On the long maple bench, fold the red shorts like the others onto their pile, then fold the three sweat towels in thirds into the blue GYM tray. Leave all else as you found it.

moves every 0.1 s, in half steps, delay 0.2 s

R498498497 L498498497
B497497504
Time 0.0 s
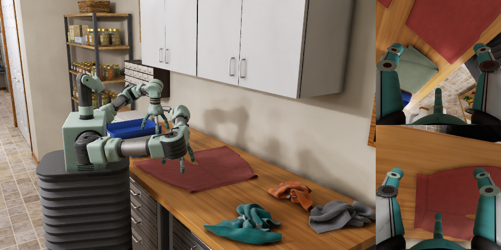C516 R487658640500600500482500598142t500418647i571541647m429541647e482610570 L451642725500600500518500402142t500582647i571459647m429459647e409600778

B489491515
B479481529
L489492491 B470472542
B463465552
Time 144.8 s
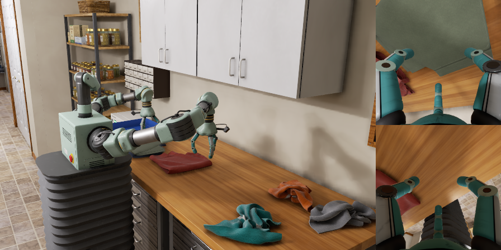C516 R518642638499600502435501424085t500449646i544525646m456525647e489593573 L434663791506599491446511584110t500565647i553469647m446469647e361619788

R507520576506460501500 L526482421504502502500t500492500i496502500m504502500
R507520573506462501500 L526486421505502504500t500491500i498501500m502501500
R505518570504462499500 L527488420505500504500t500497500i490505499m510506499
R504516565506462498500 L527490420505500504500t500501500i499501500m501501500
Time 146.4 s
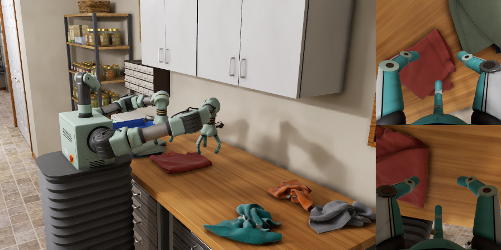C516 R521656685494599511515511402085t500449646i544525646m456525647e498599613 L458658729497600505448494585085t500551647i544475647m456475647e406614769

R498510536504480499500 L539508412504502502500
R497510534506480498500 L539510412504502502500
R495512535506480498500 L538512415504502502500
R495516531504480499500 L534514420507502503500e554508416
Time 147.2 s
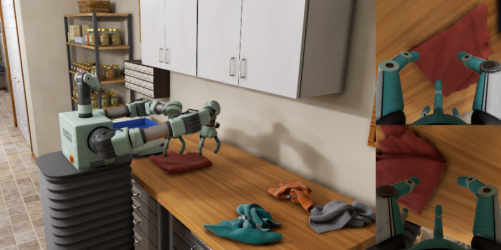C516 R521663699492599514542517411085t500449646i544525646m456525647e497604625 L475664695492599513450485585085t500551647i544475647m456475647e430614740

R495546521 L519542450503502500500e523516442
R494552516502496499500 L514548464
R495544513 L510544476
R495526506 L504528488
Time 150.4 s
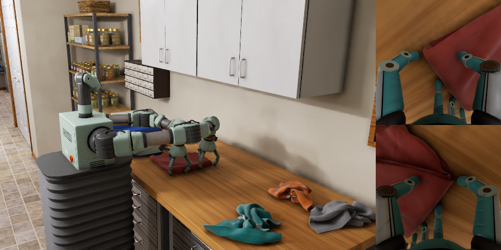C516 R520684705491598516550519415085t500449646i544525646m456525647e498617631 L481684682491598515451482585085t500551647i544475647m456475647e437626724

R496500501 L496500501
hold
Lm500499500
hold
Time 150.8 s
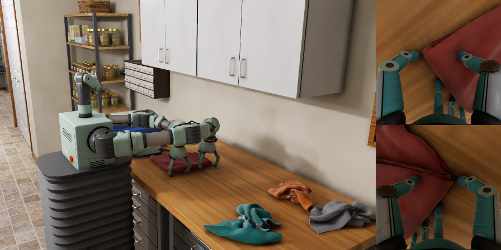C516 R520685705491598516550519415085t500449646i544525646m456525647e498618631 L481685682491598515451482585085t500551647i544475647m456475647e437627723

hold
R497500502t500505500i496497500m504497500 L495500503501500502500t500495500i496503500m505502500
R493502505t500512500i490494500m510494500 L495500506504500502500t500488500i490506500m511506500
R493502507503500500500t500512500i490494500 L493500507t500488500
R493502507504500502500t500512500i490494500m511494500 L493502507504500502500t500488500i490506500m510506500
R493502507t500504499i495498499m505497499 L494502509t500496499i495503499m505503499
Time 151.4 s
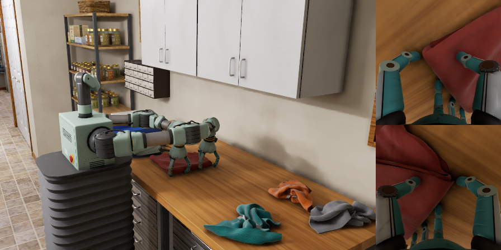C516 R520685705491598516550518415082t500451647i543524646m457525646e498618631 L481685682491598515451482585082t500549647i543475647m457475646e437627723

R493502507504500502500t500512497i485491496m516491496 L494502509504498502500t500487497i484509496m516509496
R491502509t500520494i475486491m525486491 L494502509504498502500t500479493i474515490m526515490
R493500507t500522493i474485489m527485489 L493500507504500502500t500478493i473515489m527515489
R492498506503498500500t500517495i481489492m519489492 L492498506t500484495i482510493m518510493
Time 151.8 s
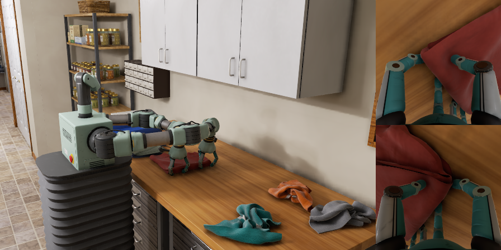C516 R520685706490598518549520415056t500464646i531518645m468518646e498619631 L481686683490598518451480585055t500536646i531482646m469482646e437626724

R492498506t500507499i494496499m506496499 L492498506503500500500t500494500i496503501m504503501
R493498505504500502500t500502502i503501505m497501505 L493498507504500502500t500498502i503499504m496498505
R493500505t500500503i506502506m493502506 L495498506t500500502i506498504m493497505
Ri506502505m494502505 Lt500500502i505498504m494498504
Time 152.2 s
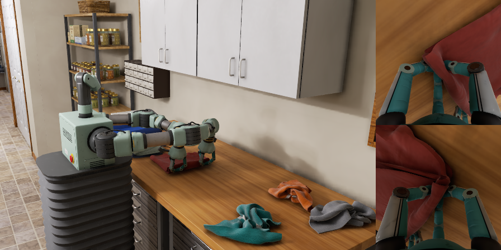C516 R519686708489598519550522416009t500482641i508506637m492506637e498620631 L480686685489597519451478584009t500518641i508494638m492494637e437626724

Rt500502501i503500503m497500503 Lt500498501i503500503m496499503
Lt500499502i503500503m497500503
Rt500501502i501500502m498500502 Lt500500501
Rt500500501i502500501 Lt500501501i503500502m498500502
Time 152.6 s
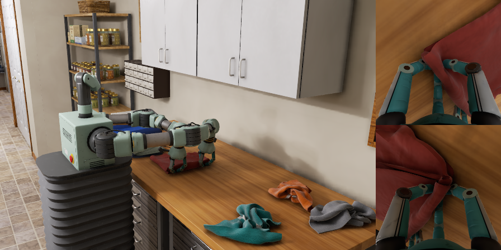C516 R518686708488597521549524416017t500482644i513509644m487509644e498620631 L479686685488597521451476584017t500518644i513491643m487491643e437625724

Rt500499501i503500501m497500501 L497500502m498500501
Rt500500501i501499501m498499501
R495500503501500502500t500506498i493495497m506495497 L495500503503498500500t500494498i493505496m507505496
R493500505504500502500t500514493i483489490m516489490 L493500505505498504500t500486494i483511490m516511490
R492500506507500503500t500521488i475484482m525484482 L495500506508500504500t500480489i475515482m525515483
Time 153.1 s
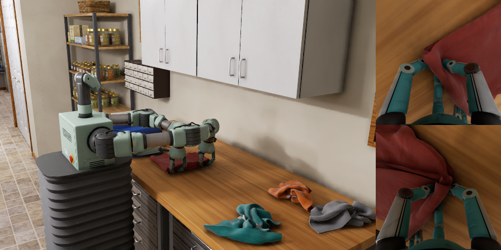C516 R518686708488597521549524416018t500483645i514509645m486510645e498620631 L479686685488597521451476584019t500517645i515490646m485490646e437625724

R492500506508500504500 L495500506508500504500t500481490i478514484
R493500505508500504500i482486486m517487487 L493500505507500503500t500481490
R492500506508500504500 L492502506507500503500i485513488m516512488
R493500507508500504500 L493502507508500504500
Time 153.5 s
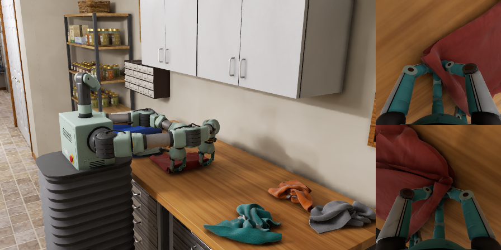C516 R518686709486596524549528417004t500487644i504507641m495507641e498621630 L479686686485596525451471582004t500513644i504493641m494494641e438624722

R493500507508500504500 L493502507508500504500
R495500503507500503500 L493500505505500504500m517513487
Rt500519490 Lt500481489i484514487
hold
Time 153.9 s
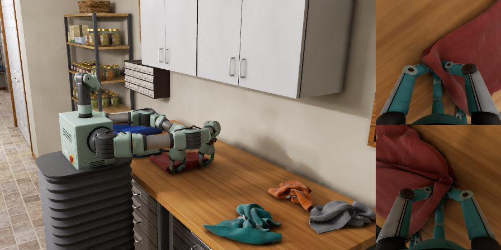C516 R517686710483594529547534419004t500487644i505507642m494507641e498623629 L478686688483594530452465581004t500513644i504493641m494494642e439623719

hold
Rm517486487
Rt500519489
hold
Ri483486486
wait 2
R493486507 L495488506
R491470511 L491472511
R487450519 L485452517
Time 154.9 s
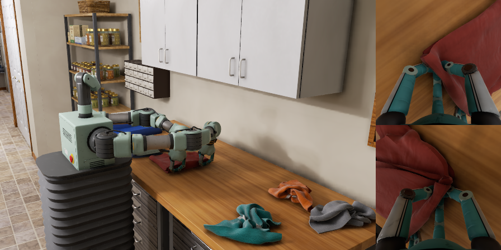C516 R517686710482593531547536420004t500487644i505507642m494507642e499624628 L478686688482593531452464580004t500513644i504493642m494494642e439622719

R482436523 L482440523
R478430528 L479432526
R476430532 L478430528
R476432536 L476432532
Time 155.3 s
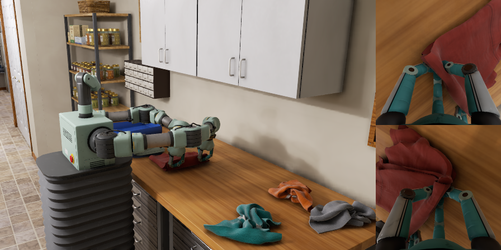C516 R515679713482593531547536420004t500487645i505507642m494507642e498620630 L477679691482593531452464580003t500513644i504494641m494494642e437617722

R473434538 L475434534
R471434542 L473436538
R471436542 L473436538
R473436541 L474436540
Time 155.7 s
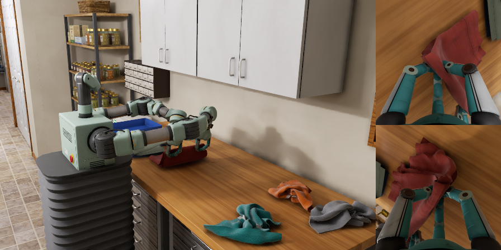C516 R512668719482593531547536420004t500487645i505506642m494507642e496612636 L473668695482593531452464580003t500513644i504494641m494494642e434607729

R475436537 L476436539
R480434534 L479436539
R485434527500502500500 L480434538501502502500e474458523
R490432524500506500500 L485430537503506500500
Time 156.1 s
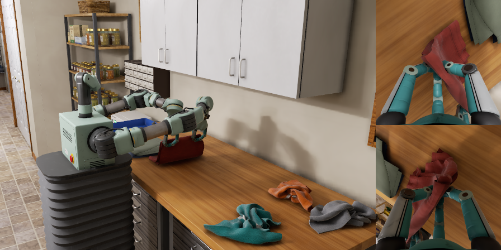C516 R507655728482593531547536419004t500487645i505506642m494507642e491605643 L468655704482594531452465580003t500513644i504494641m494494642e429598735

R492428520501510502500 L488428535503510500500
R494426519501512502500 L490426531503514500500
R496424515503512500500 L490426531501514502500
R496428512502514499500 L489428530501514502500
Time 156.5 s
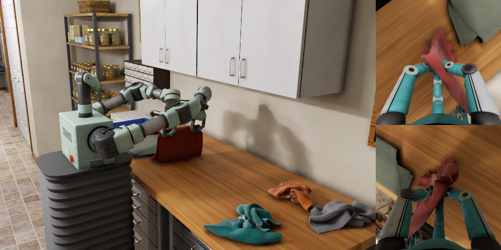C516 R505642733483593531544536418004t500487645i505506642m494507642e486598651 L466643711483593532455464582003t500513644i504494641m494494642e423589739

R499434508502514499500 L488432532502514499500
R501440504503518500500 L490440534503518500500
R506448498503524500500 L495446538504524499500
R513454491506530501500 L503452539506530501500
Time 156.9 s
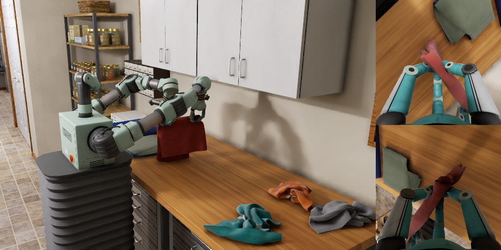C516 R505631736485593534538537415004t500487645i505506642m494507642e479592657 L465631716485593534462463585003t500513644i504494641m494495642e417578740

R521458485506534501500 L510456542506534501500
R529462482507538500500 L520460542508536501500
R531468481507538500500 L524466544508536501500
R530474479507538500500 L526474545507536500500
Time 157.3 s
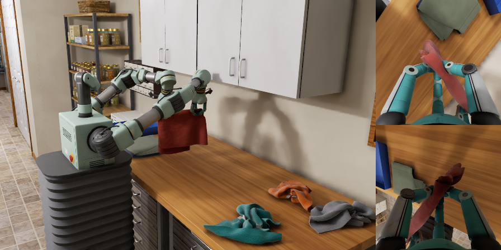C516 R509620736491592539521540411004t500487645i505506642m495506642e478587656 L465620725491592539480460590003t500513644i504494641m494495642e411571740

R528480481507536500500 L528480544507538500500
R525488483507538500500 L529486541506538498500
R525492483506538498500 L529490541508538497500
R522494482506538498500 L531494542508536497500
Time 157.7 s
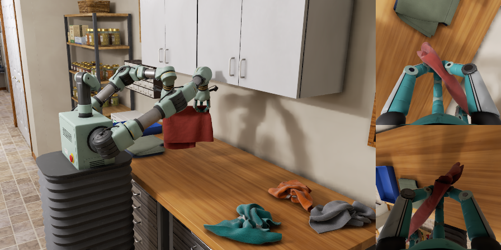C516 R516615733501590544499544410003t500487645i505506642m495506642e480585650 L471616734501590544502456590003t500513644i504494641m494495642e408568741

R522494482506536498500 L536494541508538497500
R519494482508536497500 L537494540506538498500
R518494480508538497500 L539494539506538498500
R512496482508538497500 L538496537508536497500
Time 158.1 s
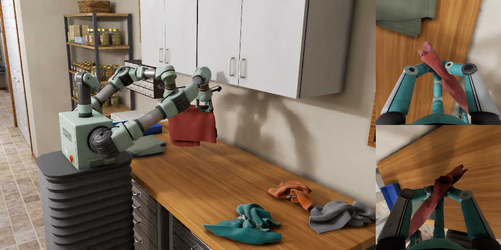C516 R521614731512588546477547415003t500487645i505506642m495506642e484584643 L478615742513588546523452585003t500513644i504494641m494495642e406570745

R507496483506538498500 L538496534507536495500
R504498485505538497500 L537496533505538494500m518512486
R502496486505538497500t500521488 L537496533504538495500
R502498486505538497500 L537498533504538495500
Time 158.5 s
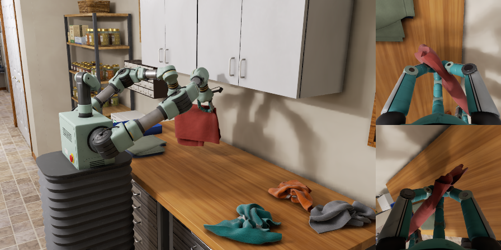C516 R525614728524586545461551424003t500487645i505506642m495506642e486583637 L485614749523586546540449576003t500513644i504494641m493495642e406573749

R501496487503536498500 L539496531504536495500
R501498487502536496500 L541498527505538497500
R499498488502536496500m517487487 L541496527505536497500
R498496490502532496500 L535498522504530495500
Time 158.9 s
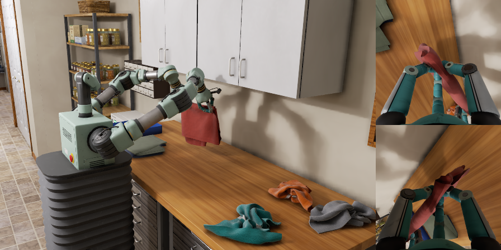C516 R526614725537584540443555439003t500487645i505506642m495506642e485580635 L494614756538584539557446561003t500513644i504494641m493495642e405577754

R497496492503524498500 L524496517502522496500
Ri482487485m517487486 L513496508502514496500
R497498495502506499500
L498496497
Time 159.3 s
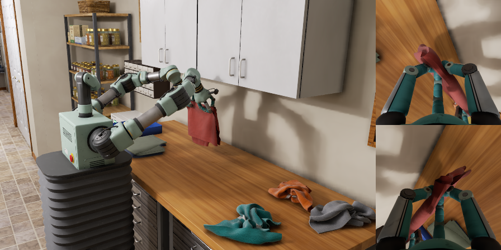C516 R527614724547582533433557453003t500487645i506506642m495506642e483578636 L502614760546582533567443547003t500513644i504494641m493495642e406582756

hold
hold
hold
hold
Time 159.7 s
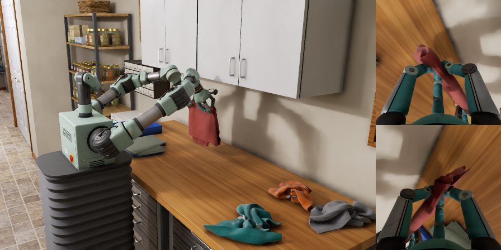C516 R527614723548582532432558455003t500487645i506506642m495506642e483578636 L502614761548582532568442545003t500513644i504494641m493495642e406582756

R498496497 L497496495
R498496494
hold
hold
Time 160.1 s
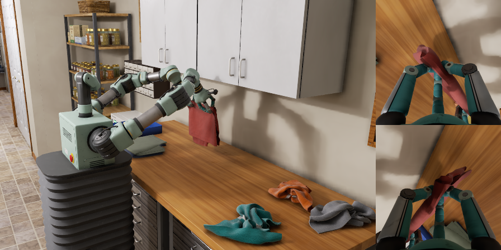C516 R527614723548582532432557455003t500487645i506506642m495506642e483578636 L502614761548582532568442545003t500513644i504494641m493495642e406582756

hold
hold
hold
hold
